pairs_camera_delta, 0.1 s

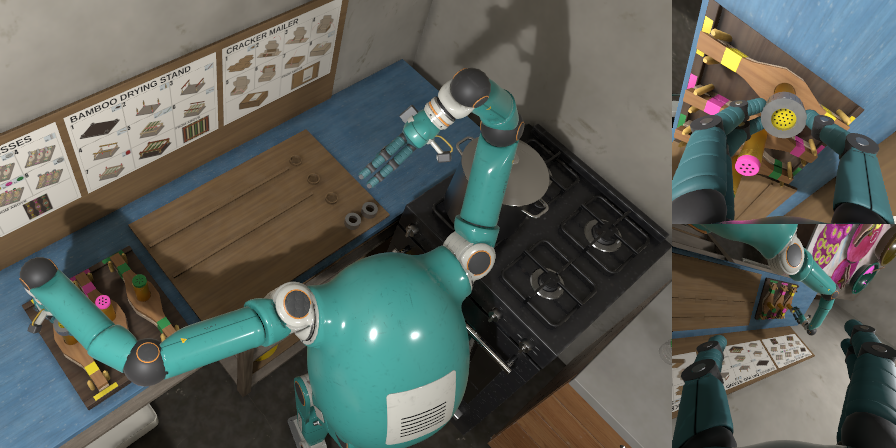R 79 -116 1248, -71 57 42, -22 38 -90, 126, tips 0 -75 146, 12 74 147, -12 74 147. L -646 236 1496, -13 56 82, -93 -35 9, 39, tips 0 29 145, 12 -27 146, -12 -27 146. Base. Camera 1600, 13 -54 -83

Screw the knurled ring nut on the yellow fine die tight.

R: position x=-1 y=+0 z=-1 index index_x=+0 index_y=+0 index_z=+0 middle middle_x=+0 middle_y=+0 middle_z=+0 | L: position x=+0 y=+4 z=+3 rotation rx=-4.2 ry=+16.4 rz=+24.1 grip=-15 thumb thumb_x=+0 thumb_y=-25 thumb_z=-9 index index_x=+0 index_y=+19 index_z=-6 middle middle_x=+0 middle_y=+19 middle_z=-6 | base forward=+0 left=+0 turn_left=+0.0
